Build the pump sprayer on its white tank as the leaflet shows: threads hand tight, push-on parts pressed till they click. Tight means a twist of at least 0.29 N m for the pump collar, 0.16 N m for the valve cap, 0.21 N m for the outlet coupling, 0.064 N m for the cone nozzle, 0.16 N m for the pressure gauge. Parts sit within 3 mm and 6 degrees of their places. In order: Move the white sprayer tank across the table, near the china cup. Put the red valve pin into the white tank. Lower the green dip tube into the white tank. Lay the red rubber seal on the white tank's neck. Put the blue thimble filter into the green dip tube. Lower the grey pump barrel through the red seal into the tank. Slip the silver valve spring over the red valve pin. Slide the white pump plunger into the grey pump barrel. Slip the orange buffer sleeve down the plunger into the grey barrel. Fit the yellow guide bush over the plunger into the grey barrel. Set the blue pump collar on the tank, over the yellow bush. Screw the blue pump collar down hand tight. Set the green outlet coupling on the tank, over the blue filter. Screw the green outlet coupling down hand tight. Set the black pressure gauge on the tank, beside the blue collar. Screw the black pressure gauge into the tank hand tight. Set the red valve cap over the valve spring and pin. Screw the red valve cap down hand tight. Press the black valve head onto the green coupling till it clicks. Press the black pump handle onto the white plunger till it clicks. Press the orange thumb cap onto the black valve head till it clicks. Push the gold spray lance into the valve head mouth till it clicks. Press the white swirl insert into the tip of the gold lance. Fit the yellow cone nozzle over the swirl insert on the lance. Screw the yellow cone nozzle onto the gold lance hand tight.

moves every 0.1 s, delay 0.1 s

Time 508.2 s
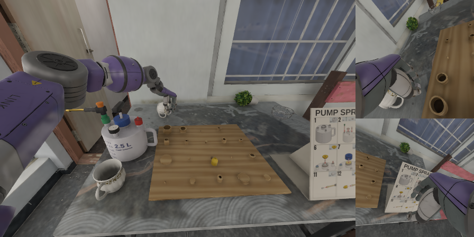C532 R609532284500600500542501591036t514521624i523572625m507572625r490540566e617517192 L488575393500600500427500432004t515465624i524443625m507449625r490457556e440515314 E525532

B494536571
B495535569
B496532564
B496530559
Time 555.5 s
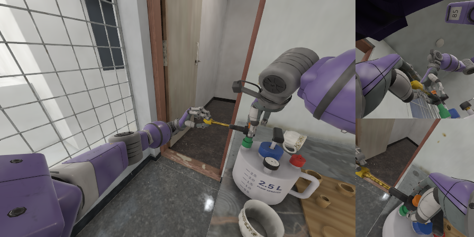C528 R561555334500600500551500586035t515522624i524573625m506572625r490540566e581516244 L528557355586496449505600501017t515470624i524438626m506438624r490458556e458564322 E540528

hold
Lt500495499i500503499m500501500
Lt500500499i499500500m500501500r500501501
Lt500501500i499499500m500499500
Lt500501500i500498500m500498500
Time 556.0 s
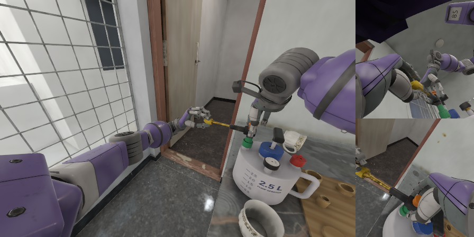C528 R561555334500600500551500586035t515522624i524573625m506572625r490540566e581516244 L529557355586496449505600501021t515472624i524437626m506436624r490458556e458564322 E540528

Lt500502500i500498500m500497500
Lt500503500i500497500m500497500
L500501500493500504500t500504500i500494500m500496500r500501504
L500501501481501511500t500502500m500497501r500501505e466498499
L499500501473501516500t500501500r500502506
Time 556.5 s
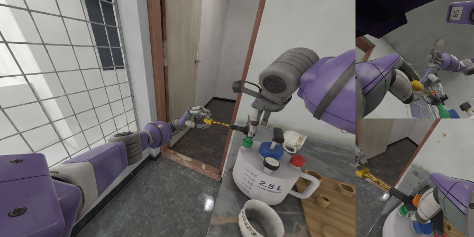C528 R561555334500600500551501586035t515522624i524573625m506572625r490540566e581516244 L529557355586496449503600497027t515475624i524433626m506433624r490458557e456564322 E540528

L499501500470501518500m500499501r500501505
L499501500469501519500m500499500r500500504
L500501500469501519500
L499501500469501519500
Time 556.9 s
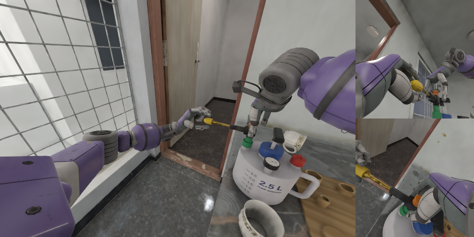C528 R561555334500600500551501586035t515522624i524573625m506572625r490540566e581516244 L529558355586496449477587456031t515476624i524430626m506431625r490460564e437561320 E540528

L499502500469501519500r500500501
L499501500469501518500
L499500499470501518500
L499500499471501518500
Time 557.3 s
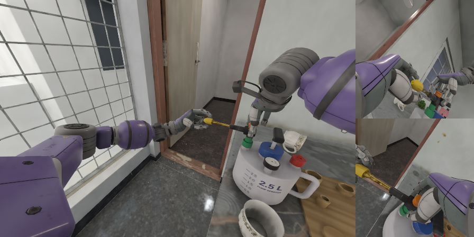C528 R561555334500600500551501586035t515522624i524573625m506572625r490540566e581516244 L529558355586496449457547423031t515476624i524430626m506430625r490459566e423553318 E540528

L499501499472501518500
L499500500479501513500
hold
hold
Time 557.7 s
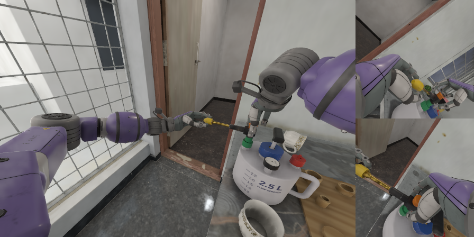C528 R561555334500600500551501586035t515522624i524573625m506572625r490540566e581516244 L528558354586496449449502414031t515476624i524430626m506430625r490459566e417544316 E540528

L500500501i500502500
L501498503501501501500t500496500i500506500m500505500
L502498504501502502500i500506500
L502499503t500496500i500506499m500505500
